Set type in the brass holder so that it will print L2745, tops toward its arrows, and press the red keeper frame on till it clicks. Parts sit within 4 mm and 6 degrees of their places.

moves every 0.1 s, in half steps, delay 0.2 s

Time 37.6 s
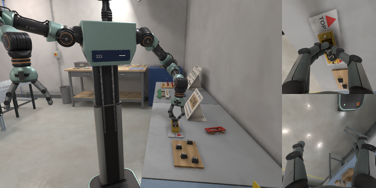C516 R388556411500600500592500538126t500425646i512574647m488574647e330468458 L556617513491600500591508459010t500515645i512492644m488482647e553536589

L500508500
L498508499
L498508499
L500506500
L500504500
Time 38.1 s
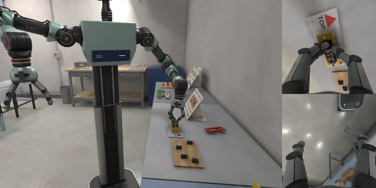C516 R388556411500600500592500538126t500425646i512574647m488574647e330468458 L555620513491600500591508459010t500514645i512492644m488482647e550540588

hold
L499500502
hold
hold
hold
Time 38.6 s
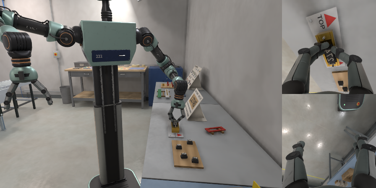C516 R388556412500600500592500538126t500425646i512574647m488574647e330468458 L556621513491600500591508459010t500514644i512492644m488481647e549541588

hold
Lt500496499m500513496
Lm500510497
L499500502500494500500t500499500m500504499
L499500502500488500500t500501500i500499500m500499500
Lt500502500i500498500m500498500
Lt500503500i500496500m500497500
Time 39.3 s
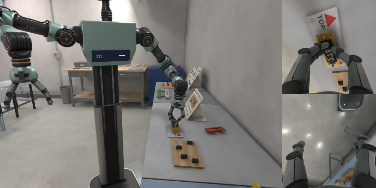C516 R388556411500600500592500538126t500425646i512574647m488574647e330468458 L555621512491600500591508460010t500514645i512492644m488481647e549541588

Lt500505500i500495500m500496499
Lt500509500i500490501m500495499
Lt500510501i500490502m500497499
Lt500510501i500491502m500501500
L499498502t500504501m500502500
